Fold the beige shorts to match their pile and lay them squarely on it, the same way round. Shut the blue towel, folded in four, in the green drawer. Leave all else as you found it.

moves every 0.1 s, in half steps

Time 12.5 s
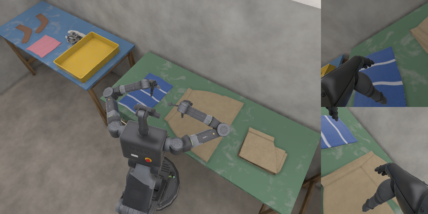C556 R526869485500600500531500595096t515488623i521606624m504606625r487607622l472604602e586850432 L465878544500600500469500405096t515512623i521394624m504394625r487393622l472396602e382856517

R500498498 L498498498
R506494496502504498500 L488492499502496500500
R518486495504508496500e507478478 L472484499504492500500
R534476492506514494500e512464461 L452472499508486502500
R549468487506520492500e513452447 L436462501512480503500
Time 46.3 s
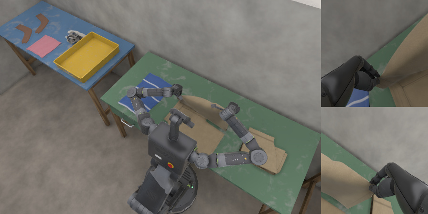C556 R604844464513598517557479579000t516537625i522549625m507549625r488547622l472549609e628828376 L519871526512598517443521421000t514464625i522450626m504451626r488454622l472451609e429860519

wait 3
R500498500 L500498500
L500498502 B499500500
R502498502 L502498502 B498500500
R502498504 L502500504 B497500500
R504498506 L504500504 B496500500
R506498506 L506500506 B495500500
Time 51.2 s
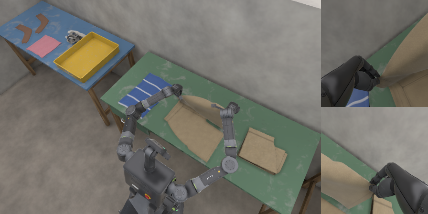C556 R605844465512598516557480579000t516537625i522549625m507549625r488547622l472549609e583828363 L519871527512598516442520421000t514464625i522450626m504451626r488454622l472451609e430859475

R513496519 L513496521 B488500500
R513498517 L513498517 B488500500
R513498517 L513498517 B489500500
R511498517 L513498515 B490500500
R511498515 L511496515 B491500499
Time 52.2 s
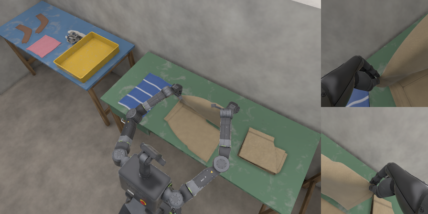C556 R604844465512598517557479579000t516537625i522549625m507549625r488547622l472549609e571828364 L519871527512598516443520421000t514464625i522450626m504451626r488454622l472451609e433856465

R506496504 L506496504 B496500500
R504496504 L504498504 B497500500
R502498502 L502498504 B498500500
hold
hold
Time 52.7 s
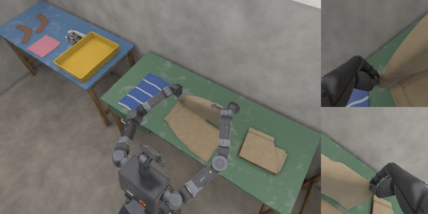C556 R605844465512598517557479579000t516537625i522549625m507549625r488547622l472549609e569828365 L519871527512598517443520421000t514464625i522450626m504451626r488454622l472451609e434855464

hold
hold
hold
hold
hold
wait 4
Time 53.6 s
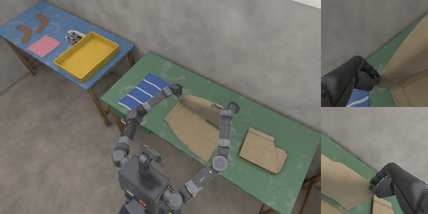C556 R605844465512598517557479579000t516537625i522549625m507549625r488547622l472549609e569828365 L519871527512598517443521421000t514464625i522450626m504451626r488454622l472451609e434855464

hold
hold
R493498488 L494498492502500498500
R485500477502500498500 L489500485
R478504467504500496500 L483502479504500496500
R472508458506500496500 L481502475504500496500
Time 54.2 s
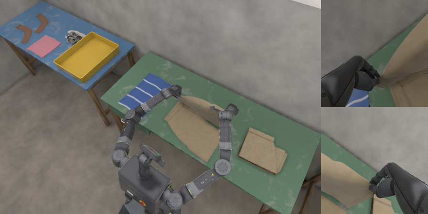C556 R602844461514597519557477579000t516537625i522549625m507549625r488547622l472549609e573829359 L517871524514597519443523421000t514464625i522450626m504451626r488454622l472451609e430857465

R465514450506500496500 L479506471506500494500
R457518442508500496500 L476506467508500494500
R453524433508500494500e534514424 L472510460508500494500
R450530429508500494500 L470512458508500494500
R448538425508498492500 L468518458508500492500
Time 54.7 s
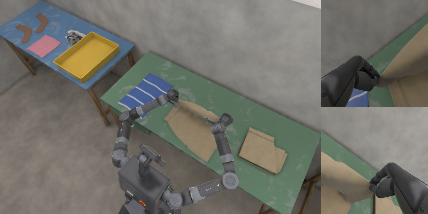C556 R591850446519595526556468577000t516537625i522549625m507549625r488547622l472549609e582833341 L511874516518595526444532423000t514464625i522449626m504451626r488454622l472451609e418863465

R446546425510498493500 L468524458510500493500
R446550427510500493500 L468528458510500493500
R448554427510500495500 L468528456510500493500
R450558431508500494500e509528440 L470530458510500493500
R451562433508500492500e507528442 L472532460510500493500e450522489
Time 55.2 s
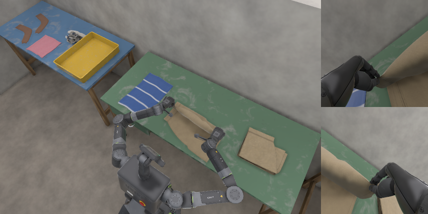C556 R579863429525591534553458573000t516537625i522549625m507549625r488547622l472549609e586841324 L504881506524591535447542427000t514463625i522449626m504450626r488454622l472451609e405871463

R455564438510500493500e502530452 L474534465510500493500
R459566440510500493500 L474538467510500493500
R463568446510500493500 L476538469510500493500
R465570450510500493500 L477540471511500491500
R468566456510500493500 L481538473510500493500
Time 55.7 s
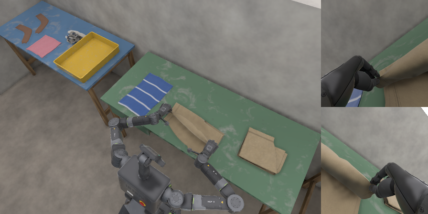C556 R570880416531585543550447569000t516537625i522549625m507549625r488547622l472549609e587850313 L499890499531585543450553431000t514463624i522449626m504450626r488454622l472451609e394877459

R472564462508500492500 L483538477508500492500
R478560469508500494500 L487536481508500494500
R481556475506500494500e497528490 L489534485508500494500
R487546481506500494500e496522494 L493528488508500494500
R489538485506500496500e498520496 L493524490506500494500
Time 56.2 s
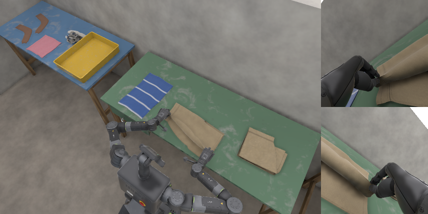C556 R565893410535580548547440565000t516537625i522549625m507549625r488547622l472549609e586858309 L496898495535580549453560435000t514463624i522449626m504450626r488454622l472451609e389883455

R493530490504500496500 L494520494
R494522492 L496514496502500498500
R496512496502500498500
L498502498502500500500
hold
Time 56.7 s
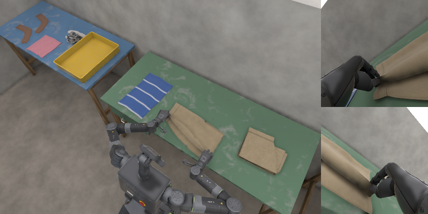C556 R564897409536579550546438564000t516537625i522549625m507549625r488547622l472549609e586862309 L496901494536579550454562436000t514463624i522449626m504450626r488454622l472451609e387885454

hold
R500498498
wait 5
R498502496502500498500 L496500498502500498500
R496506492506500496500 L494500494506500494500
R493510488510500493500 L491504489511500491500
R491510485515500489500 L489504487515500491500
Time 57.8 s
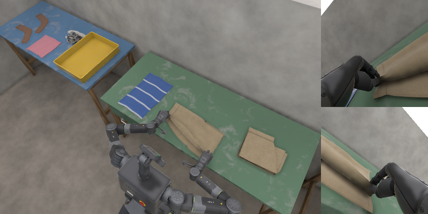C556 R564898408538576553545435561000t516537625i522549625m507549625r488547622l472549609e586863308 L495901493538576553456565438000t514463624i522449626m504450626r488454622l472451609e386886453

R491514484515500489500 L487506487517500489500
R489516483517500489500 L487506485517500489500e483512483
R491514484515500489500 L489506485515500489500
R491512485513500491500 L491504487513500491500
R495510488510500493500 L493504490510500493500
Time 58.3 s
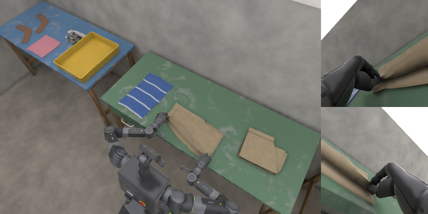C556 R562901405545565562538424553000t516537625i522549625m507549625r488547622l472549609e584869307 L492902490545565562462576447000t514463624i522449626m504450626r488454622l472451609e382890449

R494506492508500494500 L494502494508500494500
R496502494
hold
hold
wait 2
R500496496500496500500t504540478i497477488m498489494 L498498498t506460478r500499500
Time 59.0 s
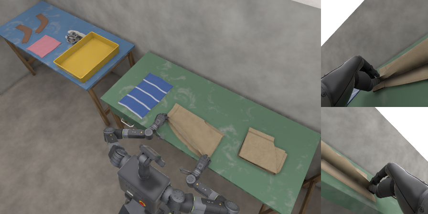C556 R561902404546562564536421550000t516537625i522549625m507549625r488547622l472549609e584870306 L492902490546562564464579450000t514463624i522449626m504450626r488454622l472451609e381891447

R500496494500490500500t502527487i498489494m497498497r499508501l498507501 L496496496t504473488i498513494m501503497r499491501l498492502
R500494492500488500500t500498498i500512501m498518501r499519501l498519502 L496494496t501502499i499489501m500487500r498475503l497478502
R500494492500486500500t499477501i500526501m501530502r500529500l500531500 L496494496t501521500i500472501m500471499r499470501l500470501
R500494492500486500500t500471501i500525500m501525501r500521500 L496494496t500527500i499471499m500473499r500479499
R500494492500486500500i500521499m501516500r501511499l502515498 L496494494t500524500m500482499r502491498
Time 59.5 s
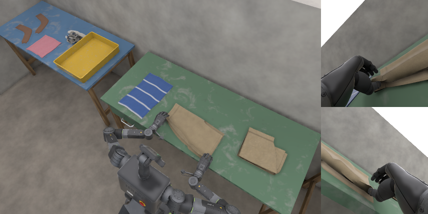C556 R561901402540562568531421553035t515522625i521572627m504573626r487573623l471577610e583867299 L491901489546562564464579450037t515478624i522426627m504426625r486425623l471423611e380891447

R500494494500488500500t500491499m500507499r501508499l502506499 L496494494t500510500i499493498m500493500r501494498l501494499
R498494494500486500500i500503499 L496494496t500502500
R498492494500486500500t500501500 L496494496
R503494490500488500500r500501500 L494494496t500499500
R511494483500490502500 L482492497498504502500
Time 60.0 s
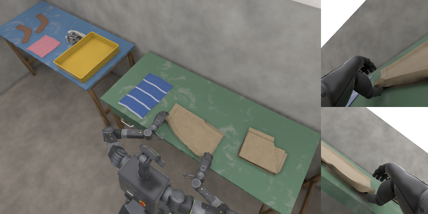C556 R561900401532562572525421556052t515513624i521580625m504580625r488581622l473583609e581862291 L490900488546562564464579450053t515487624i521420625m504419625r487419621l472417610e379890447

R524496471498490502500 L466490502496506504500
R532492462496488502500 L454486508494512506500
R536490456492484502500 L451482509490514507500
R540486458490484503500 L457474516487514511500
R542482462488488505500 L465468518485512515500
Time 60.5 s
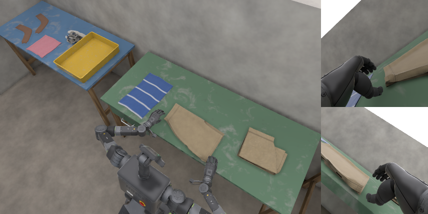C556 R568898392523566572520425563052t515513624i521580625m504580625r488581622l473583609e573853274 L481897489548568556455573449053t515487624i521420625m504419625r487419621l472417610e367877446

R542474472482496507500 L473462521485510517500
R537466480478500507500 L477460521483510517500
R531460490478502507500 L479460521485510515500
R526458495480502507500 L481462521485510515500
R524458497480504509500 L483464521485508515500
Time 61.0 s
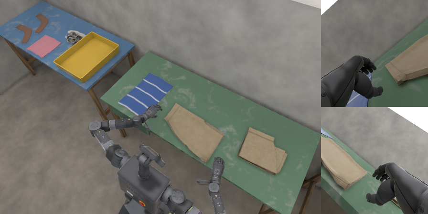C556 R577890387519578560523437574052t515513624i521580625m504580625r488581622l473583609e567847265 L475888494542581542441559445053t515487624i521420625m504419625r487419621l472417610e362863446

R526460499478504509500 L483466521485508515500
R528460497478504507500e503460512 L483464519485510515500
R530456500476504507500e507456516 L483462521485510517500
R530454500476504509500 L483460521485510517500
R530452500476504509500 L483460521483510517500
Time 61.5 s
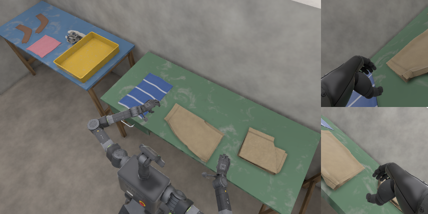C556 R583882386516588544529453583052t515513624i521580625m504580625r488581622l473583609e568839268 L470880498533589530431545444053t515487624i521420625m504419625r487419621l472417610e363857448

R526454499478502509500 L483462519485512517500
R522460499480502507500 L485466517485510515500
R520466499482502507500 L487470515487508513500
R518472499486502505500 L489476511491506510500
R512478499490502503500 L491482510496504508500
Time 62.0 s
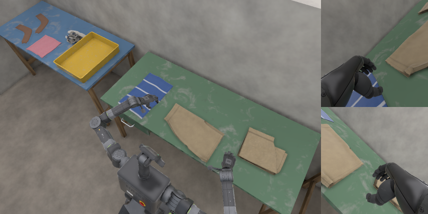C556 R589872386510596526534472590052t515513624i521580625m504580625r488581622l473583609e573847274 L466872503523596516421528445053t515487624i521420625m504419625r487419621l472417610e368856451

L496490504498502504500
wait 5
R500500500 L500500500
hold
hold
L498500500 B500501499
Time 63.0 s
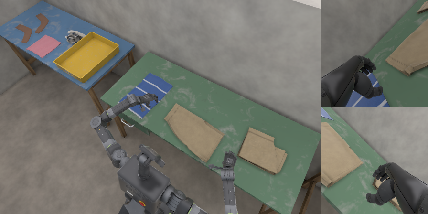C556 R590871385509597524535474590052t515513624i521580625m504580625r488581622l473583609e575851276 L466871503521597515420526446053t515487624i521420625m504419625r487419621l472417610e369855452

B499505496
L498500500 B497512490
B496519484
B495526479
B494532474
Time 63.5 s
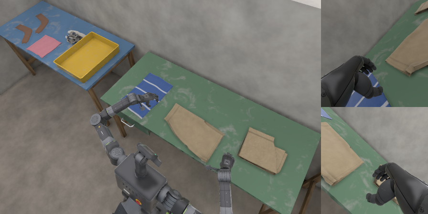C556 R585871382510597524539474589052t515513624i521580625m504580625r488581622l473583609e565851274 L466871506522597514418526449053t515487624i521420625m504419625r487419621l472417610e367855459

B493539468
B492544463
B491550458
B491555455
B490560451
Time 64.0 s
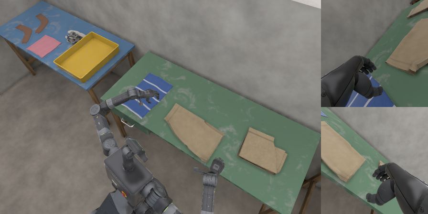C556 R570871375513597522549474583052t515513624i521580625m504580625r488581622l473583609e532851270 L467871512523597511412526460053t515487624i521420625m504419625r487419621l472417610e362855481

B490564447
B490566445
B489569443
B489571441
B489572441
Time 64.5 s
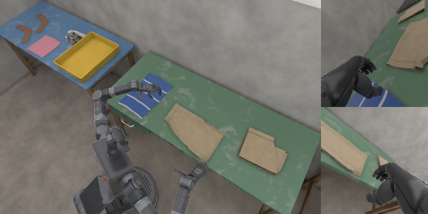C556 R541871368518597519567474570052t515513624i521580625m504580625r488581622l473583609e485851273 L471871524525597505405526481053t515487624i521420625m504419625r487419621l472417610e362855514

B489572440
B489573440
B489572441
B489570442
B489567444
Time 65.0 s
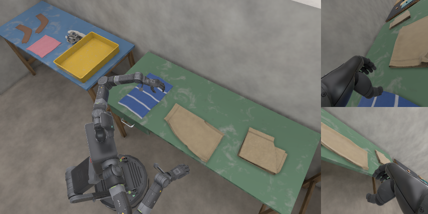C556 R511871367522597514580474554052t515513624i521580625m504580625r488581622l473583609e436851286 L478871535526597500403526502053t515487624i521420625m504419625r487419621l472417610e369855549

B489564447
B490561450
B491556453
B491551458
B492546462
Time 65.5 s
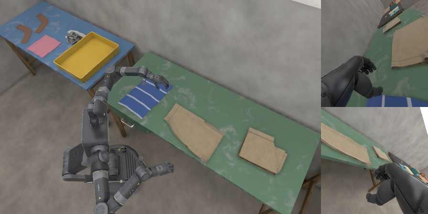C556 R488871371524597510589474538052t515513624i521580625m504580625r488581622l473583609e399851305 L485871543525597495405526519053t515487624i521420625m504419625r487419621l472417610e380855576

B493541466
B494534471
B495528477
B496521483
B497513489
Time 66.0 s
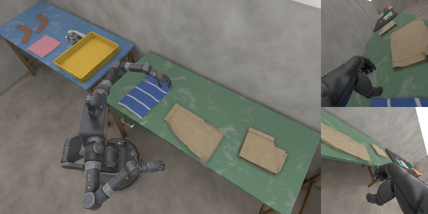C556 R475871376525597508592474529052t515513624i521580625m504580625r488581622l473583609e380851319 L489871547525597492408526529053t515487624i521420625m504419625r487419621l472417610e389855590

B498506495
hold
hold
hold
hold
